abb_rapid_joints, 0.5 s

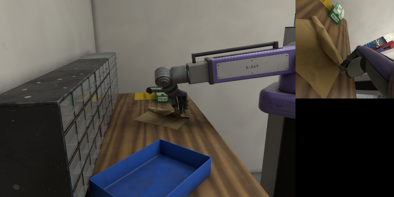R joints 52 83 57 -37 -106 101, 245 -437 57, -15 18 -97, -94 -33 8, 0, tips 15 40 123, 22 51 120, 5 50 124, -12 48 120, -28 50 106. Torso joints 673. Camera 1093 163 423, -70 -66 -28, -68 73 -3
MoveAbsJ [52.4,82.9,56.6,-36.9,-106.4,101.3], vmax, fine, tool0;
g_MoveTo 0.0;
Set_thumb [14.6,40.1,123.2];
Set_index [21.7,50.9,119.9];
Set_middle [4.9,49.5,124.0];
Set_ring [-12.5,47.6,119.6];
Set_little [-27.7,49.7,105.9];
Set_torso [672.8];

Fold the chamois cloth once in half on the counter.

MoveAbsJ [50.5,80.1,64.5,-35.4,-105.1,104.6], vmax, fine, tool0;
g_MoveTo 0.2;
Set_thumb [17.2,59.5,114.5];
Set_index [20.3,41.3,116.1];
Set_middle [4.4,43.9,121.2];
Set_ring [-12.5,48.0,119.6];
Set_little [-27.6,49.6,105.9];
